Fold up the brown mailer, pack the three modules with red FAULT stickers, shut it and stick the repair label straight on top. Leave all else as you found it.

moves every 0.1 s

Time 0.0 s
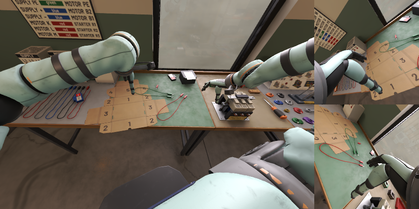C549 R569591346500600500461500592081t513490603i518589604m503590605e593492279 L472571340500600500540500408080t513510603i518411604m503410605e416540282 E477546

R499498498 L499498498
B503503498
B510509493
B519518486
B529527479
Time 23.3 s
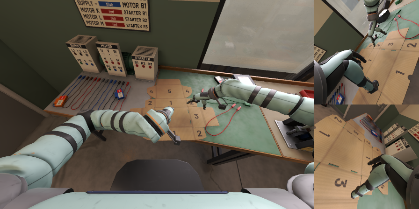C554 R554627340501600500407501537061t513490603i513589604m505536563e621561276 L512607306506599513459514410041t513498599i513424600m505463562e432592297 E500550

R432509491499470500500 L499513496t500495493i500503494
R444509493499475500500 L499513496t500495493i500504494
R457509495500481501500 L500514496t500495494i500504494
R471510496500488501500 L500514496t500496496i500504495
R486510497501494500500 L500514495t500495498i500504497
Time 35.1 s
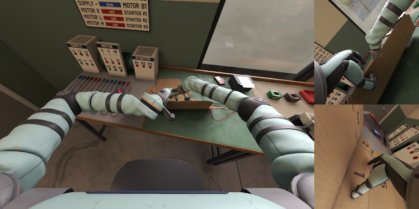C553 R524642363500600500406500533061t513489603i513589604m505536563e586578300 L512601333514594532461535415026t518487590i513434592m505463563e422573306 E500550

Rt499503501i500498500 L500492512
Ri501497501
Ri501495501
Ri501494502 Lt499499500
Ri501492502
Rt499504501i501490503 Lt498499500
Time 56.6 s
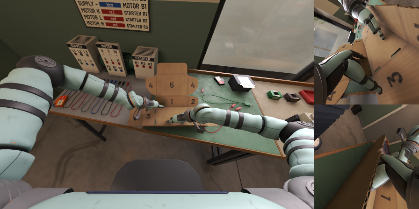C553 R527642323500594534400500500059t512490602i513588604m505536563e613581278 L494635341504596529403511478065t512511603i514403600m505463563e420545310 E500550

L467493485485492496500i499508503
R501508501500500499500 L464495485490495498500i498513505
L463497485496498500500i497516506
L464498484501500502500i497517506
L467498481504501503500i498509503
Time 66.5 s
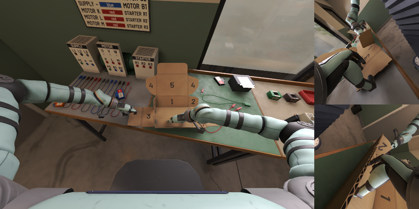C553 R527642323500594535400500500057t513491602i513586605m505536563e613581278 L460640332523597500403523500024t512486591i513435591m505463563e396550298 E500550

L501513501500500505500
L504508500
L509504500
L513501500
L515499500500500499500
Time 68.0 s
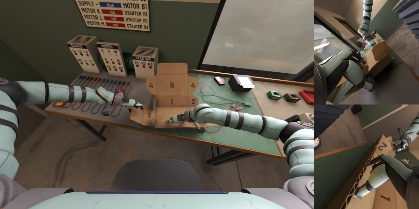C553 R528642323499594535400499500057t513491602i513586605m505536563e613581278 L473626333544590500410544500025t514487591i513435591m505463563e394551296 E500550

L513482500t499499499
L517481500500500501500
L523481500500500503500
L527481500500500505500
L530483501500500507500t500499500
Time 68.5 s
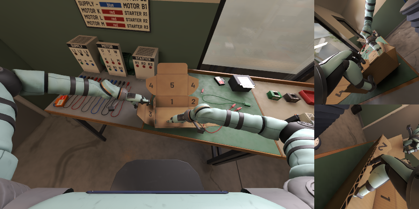C553 R528642323499594535400499500057t513491602i513586605m505536563e613581278 L483616333540592501408540500025t513487590i513435591m505463563e399543300 E500550

L531486500499500509500t501499500
L532489500499500511500
L532492500500500511500t501500500
L532494500501500509500
L532497500500500508500
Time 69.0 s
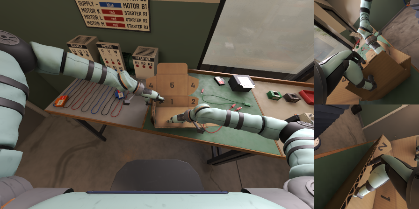C553 R527642323500594535400500500057t513491602i513586605m505536563e613581278 L500611333523597500403523500025t514487590i513435591m505463563e418528307 E500550

L530501501500500506500
L528504500500500505500
L524505500
L518505500500500502500
L509502500t499500500
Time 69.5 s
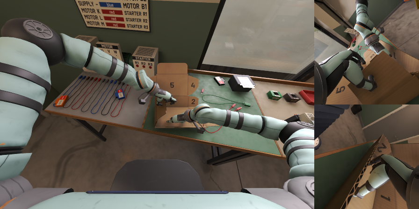C553 R527642323500594535400500500057t513491602i513586605m505536563e613581278 L513613333514599500401514500025t514487590i513435591m505463563e436526310 E500550

hold
hold
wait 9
Lt501500500
hold
hold
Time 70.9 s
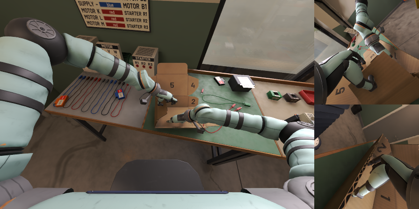C553 R527642323500594535400500500057t513491602i513586605m505536563e613581278 L514613333514599500401514500025t514487590i513435591m505463563e436526310 E500550

L491492500
L483484500t499502501i500498500
L482480500t498502501
L484478500500500500500t498503501i499497500
L488479500t498506502i499495503
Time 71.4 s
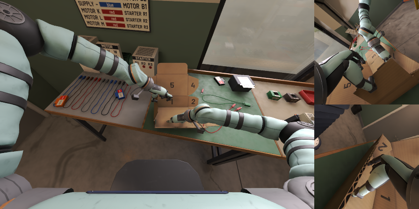C553 R527642323500594535400500500057t513492602i513586604m505536563e613581278 L506604333514599500401514500029t513490591i513432591m505463563e429519307 E500550

L493482500500499501500t500504501i500498500
L497490500500494502500t500506505i500494505
R503507500 L501498501500488503500t500502503i500496503
R503498495 L504504500500480505500t500505506i500495507
R503486490 L505505499501473507500t500502502i500498503
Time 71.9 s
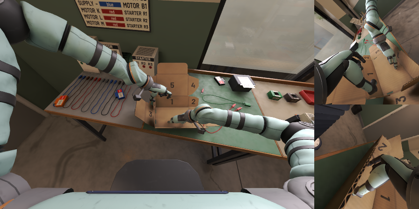C554 R528641321500594534400500500051t516494603i515579606m505536563e614580277 L505602332508600503403508476040t512497597i512425598m505463563e431511304 E500550

R502466487t500499501 L505505498501467508500t500505506i500495507
R504450488498501500500t497497501i498507499 L504506497501465508500t500502504i500497503
R519447501492503500500i497513497 L501508497501466506500t500505506i500496506
R533450516486505500500t498497500i497513497 L499510498501466505500t500502503i500499502e544494492
R536463521485506501500 L498514500501463505500t501506503i500495503e550499491
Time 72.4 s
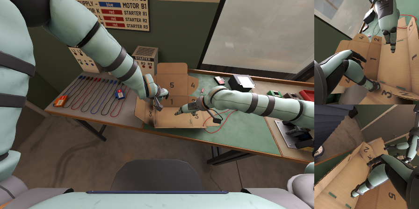C553 R538616322502598521400500506059t513490603i514587604m505536563e621561277 L505607332493600504438499422048t512502604i512419605m505463563e451503300 E500550

R534479518487506503500 L497518501502461504500t500501501i500498501e546508494
R530489512490505503500 L496521499502462503500t500505500i500494500e532519502
R526496507493505503500 L494523498501464503500i501498499e519528509
R523499505494504503500 L493525498501472503500t500506498i501494498e512532512
R521499505495504503500 L494527498501482502500t500504499e506534513
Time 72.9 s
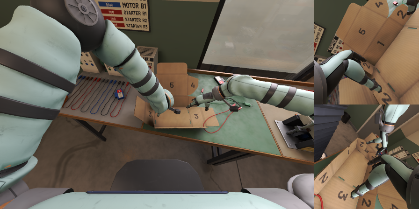C553 R553613327496600505401496515061t513489603i513589604m505536563e625554271 L502620332486599500495499400056t513508604i513416605m505463563e466513301 E500550

R520499504496504503500 L495531498500491500500e494539517
R519499504496504503500e502500496 L495536499500497500500e487545518
R517499504496503503500e503503495 L495535499e483546515
R514499503497503503500e502504495 L496531499e484543512
R511499501497503503500e501502497 L495523499e484534508
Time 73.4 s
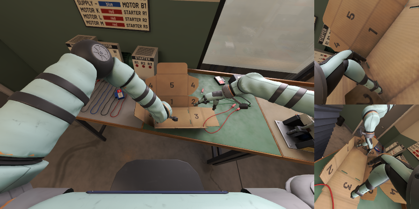C554 R563613329490599498403491522061t513489603i513589604m505536563e627554267 L500639332486599498501499400059t512511603i513415605m505463563e460535309 E500550

R509500500498502502500 L494515498e483527506
R506500501498502501500 L494508499
R502499501498502501500 L494504499
R500500503498502501500 L493502499i499496498
R499502506498502500500 L492502500i499496498
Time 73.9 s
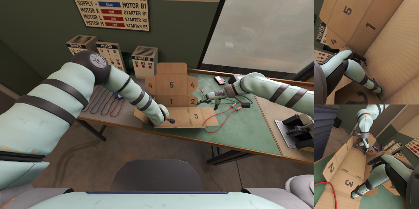C553 R565614331487599495404489526061t513489603i513589604m505536563e627554267 L497642332486599500500500400059t512511603i514413605m505463563e454542311 E500550

R497502509 L489501501i498496498
R497502511499501500500 L485501503i498495498
R497503512498502500500 L482501505
R496503513 L479501507
R496503514499501500500 L477501509i499497499e478503502
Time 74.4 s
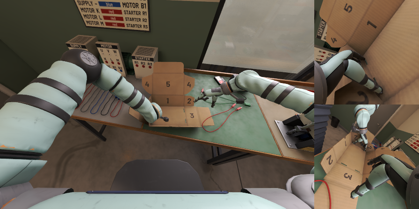C554 R564616337487599492405489528061t513489603i513589604m505536563e624558272 L489642335486599499500499400063t513512603i512409603m505463563e448542312 E500550

R496503515499501500500 L476500510e472507502
R496503515 L476500511i500499500
R496504514500501500500 L476500511i500501500
R496503513500502500500 L478500511t500498500
R497502511499501500500 L480500509t500498501
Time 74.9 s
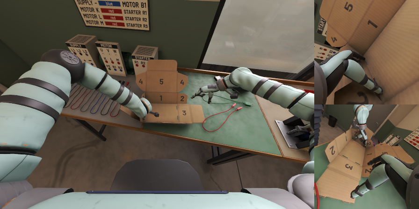C554 R563618345486599491405489531061t513489603i513589604m505536563e619561279 L479641341486599499500499400063t513512603i513409603m505463563e436542312 E500550

R498502508 L483500507500499500500i500501501
R498501506500501500500 L486500506i500502501
R498500503 L492500503t500497501i500503501
Lt499497501
Li499503501
Lt499496501
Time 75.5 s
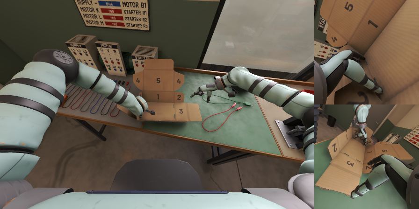C554 R563619348485598490406489531061t513489603i513589604m505536563e617563281 L474641343486599499501499400063t513512603i513409603m505463563e432542312 E500550

Li499504501
Li499504501
hold
Li499505501
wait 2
Li500506502
Li500508502
Lt500496501i500510503
Li500511503
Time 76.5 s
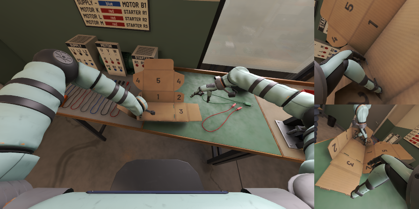C554 R563619348486598490406489531061t513489603i513589604m505536563e617563281 L474641343486599500501500400060t512510603i513411603m505463563e432542312 E500550

Lt500497500i500512503
Li500513503
Li500513503
Lt501498500i501513503
Lt501497500
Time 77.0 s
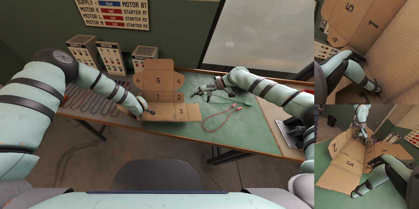C554 R563619348486598490406489531061t513489603i513589604m505536563e617563281 L474641344486599500501500400056t512508603i513415605m505463563e432542311 E500550

hold
Lt502498501
hold
hold
hold
Lt502499500
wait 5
Lt502499500
hold
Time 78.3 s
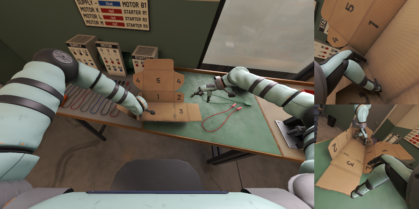C554 R563619348486598490406489531061t513489603i513589604m505536563e617563281 L474641344486599500501500400054t513507603i513416605m505463563e432542312 E500550

hold
hold
hold
Lt502499500
hold
hold
hold
hold
Lt502499500
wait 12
R498498499 L498502498
R496498499 L496502497 B501498500
R493498498 L493502496t502499500 B502495499
R491499498 L490502495 B502492499
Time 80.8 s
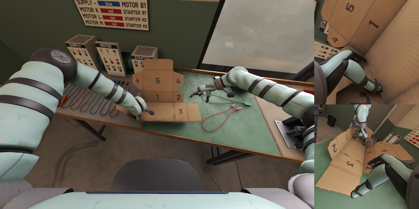C554 R561619347486598490406490531061t513489603i513589604m505536563e617563281 L473641343486599500501500400053t515506603i513417605m505463563e431541311 E500550

R489499497 L488502494 B503490499
R487498496500499500500 L486502493 B504488498
R485498496e496498504 L485502493t502500500 B504487498
R484499496e496498504 L484502493499499500500i500509501 B504487498
R485499495 L484502493 B504487498
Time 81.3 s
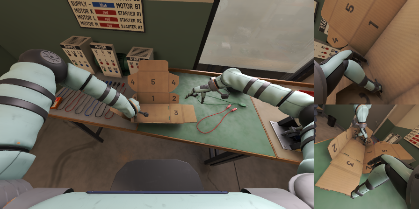C553 R553620346486598490405490531061t513489603i513589604m505536563e615563283 L465642341486599500501501400053t515507603i513418606m505463563e424541310 E500550

R486499496 L486502493 B503488498
R488498497 L488502494e496499499 B503490498
R491498497 L490502495 B502492499
R493498498500499500500 L494502496 B501495499
L497502497499499499500
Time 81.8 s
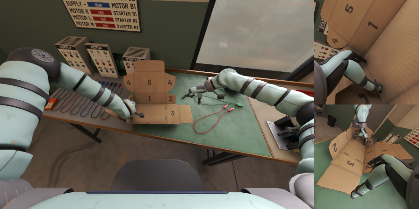C554 R549620345486598490405489530061t513489603i513589604m505536563e614563284 L460641340486599500502500400052t515506603i512420606m505463563e420540309 E500550

L498502497i502506501
Lt503499500
hold
hold
L500499500500500500500
hold
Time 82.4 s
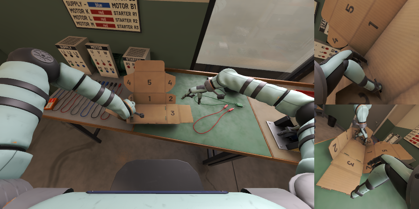C554 R549620345486598490405489530061t513489603i513589604m505536563e614563284 L460641340486599501502501400050t517506603i513422606m505463563e421540309 E500550

Re498511498 Lt500500501i501504501
Re497520496 Lt498501501
Re496522496 Lt496503501
Re496517497 Lt497503500i500502500
Lt497504499i501501500
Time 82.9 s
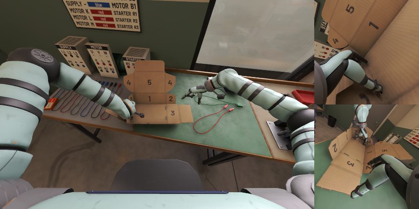C554 R549620345486598490405489530061t513489603i513589604m505536563e614571282 L461641340486599501502501400052t514509604i514423606m505463563e421540309 E500550

Li500501500
L499500498i500499500
hold
hold
Li500499500
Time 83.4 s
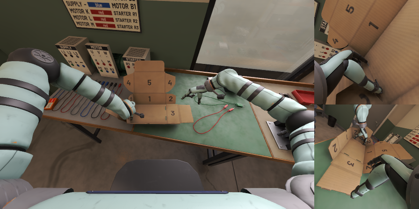C554 R549620345486598490405489530061t513489603i513589604m505536563e613571282 L460641340486599501502501400055t513511603i513423606m505463563e421540309 E500550

Le488512497
L500500499i500499500e473527492
Li500499500e466536487
Li500499500e468539484
L498499499i500499500e473540482
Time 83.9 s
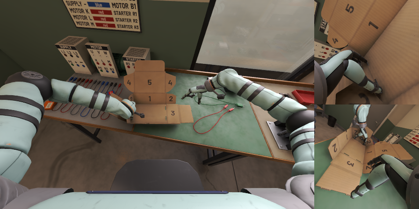C554 R549620345486598490405489530061t513489603i513589604m505536563e614571282 L461641339486599500502501400056t513511603i513421606m505463563e408554304 E500550

L499499499i500499500e477541480
Li500499499e482542479
Li500498499e487542477
Le491543475
L500499499e496543475
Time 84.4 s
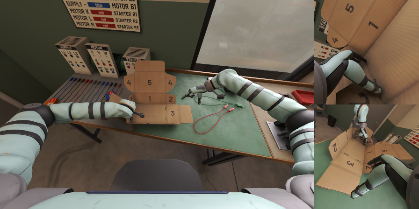C554 R549620345486598490405489530061t513489603i513589604m505536563e614571282 L461642339486599500502500400057t513511603i513419605m505463563e399576292 E500550

L499499499t500500501i500496500e499530482
Li500494499e500512493
Li500494498
Li500497498
Li500496498
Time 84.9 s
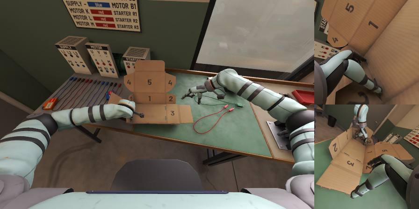C554 R549620345486598490405489530061t513489603i513589604m505536563e614571282 L461641339486599500502500400059t513511603i513415605m505463563e398584288 E500550

Li500495498
Li500494497
Li500495498
Li500497499
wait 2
R499508505494505503500 L499500499500501500500
R499518511488510505500 L498502499
R500524514485513506500 L498504499499502500500
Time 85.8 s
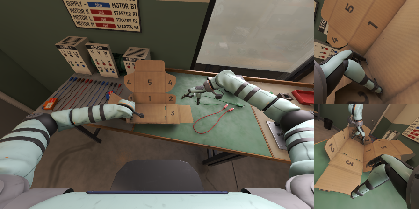C554 R549624347481596482408489538061t513489603i513589604m505536563e611574284 L460642340486599500501501400060t513511603i513412604m505463563e398584288 E500550

R500526516484515507500 L497505498499502500500
R499527515485514507500 L496506498499502500500
R498526515486512507500 L497507498
R496524514489509506500 L497507498499501500500t499499501i501499500
R494521512492506505500
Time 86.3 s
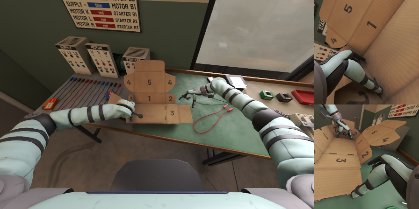C553 R548638355462585463421491560061t513489603i513589604m505536563e596583291 L460642340486599500498500400061t514511603i512411604m505463563e397583288 E500550

R490515507495504503500
R486509503498502501500e482509504 Lt498499500
R481506499 L497507499
R479503495501500499500t498507502 Li502500500
R484497488505498497500t499513505
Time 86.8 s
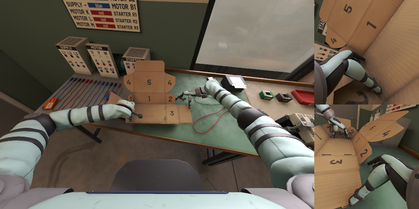C553 R541642357460582459423493563072t512478598i513589604m505536563e588586294 L459642340486599500498500400061t511510603i511410603m505463563e397583288 E500550

R490489482509497496500t500517507
R492485480512495495500t503517507 Li505501501
R493484480515494493500t502506502i500501500 Lt503500500
R489487481516493492500t501498500 Li505501501
R485490482516493491500t500495499 Li505502501
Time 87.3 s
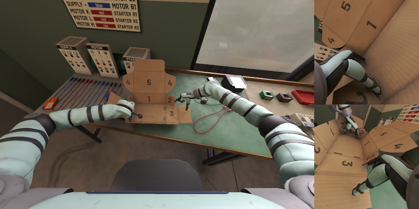C553 R537636348474594477416490553056t513494605i513589604m505536563e603584285 L459642340486599501498500400061t511510603i511410603m505463563e397583288 E500550

R482493483516494491500 Lt503500500
R481496485516494491500 Lt503499500
R480500486517494491500 Lt503499500i505502502
R479502488519494492500t500499500 Lt503500500
R478504492518494493500 Lt503502499i505503502
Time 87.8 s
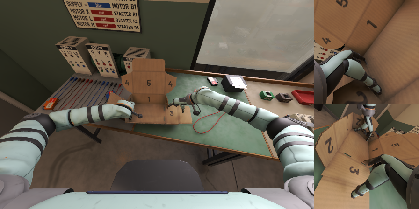C553 R528636341492599508409490540060t512490603i512588604m505536563e607583283 L459642340486599501498501400061t512510602i512410603m505463563e397583288 E500550

R477504498516494493500 Lt503505498
R476501505515493494500
R477499510513492496500i501502499 Lt503504498i505503501
R481498514510492497500
R486498515508493498500
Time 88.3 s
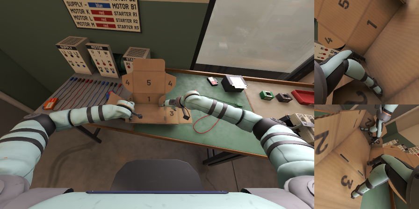C553 R516636345499595532404490524059t512490603i513587605m505536563e599588286 L459642340486599502498502400064t513514600i513410603m505463563e397583288 E500550

R491498515506495499500
R494498513504496499500i500505498 Li505504501
R496499507 Li505505502
Ri500506498 Lt501500500i505507502
Li505509503
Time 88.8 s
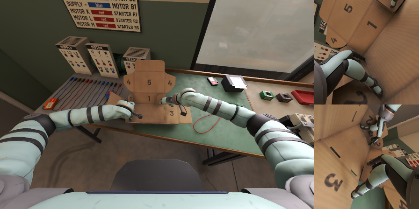C553 R513636350498592538402490517060t512490603i514588604m505536563e596587289 L459642340486599502498502400065t514514600i513410603m505463563e397583288 E500550

R501499500i499505498 Lt500500501i505511503
Li505512504
Li505514504
Ri499500500 Lt499500500i504515504
hold
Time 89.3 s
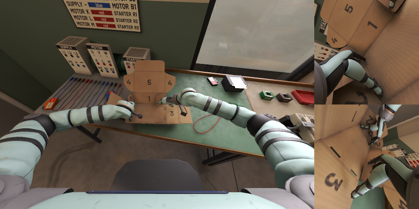C553 R513636350498592538402490518062t512490603i513592603m505536563e596587289 L459642341486599502498502400065t513515600i513411604m505463563e397583288 E500550

Ri499499500 Lt499499500
Ri500498501
hold
Ri500498501 Lt499499500
Ri500498501
Ri500498501
Lt499499500
hold
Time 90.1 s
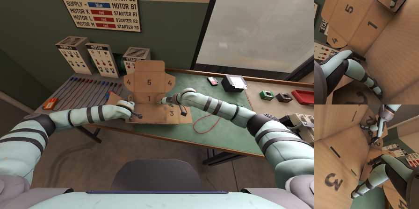C553 R513636350498592538402490518061t512489603i513589604m505536563e596587289 L459642341486599503498502400064t512515600i513412604m505463563e397583287 E500550

hold
hold
Lt499499501
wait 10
Ri501499500
hold
hold
R506497496496502501500i500501500
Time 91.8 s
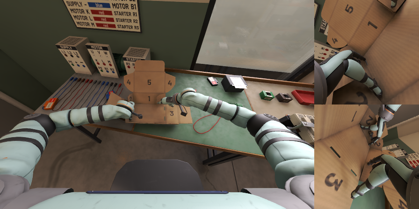C553 R513636349498593537402490518060t512489603i514588604m505536563e596587289 L459642340486599503498502400064t512515600i513412604m505463563e397583287 E500550

R517493491488507503500
R525491487485509504500
R529491484486508504500
R531493483491505503500
R533494482497501501500
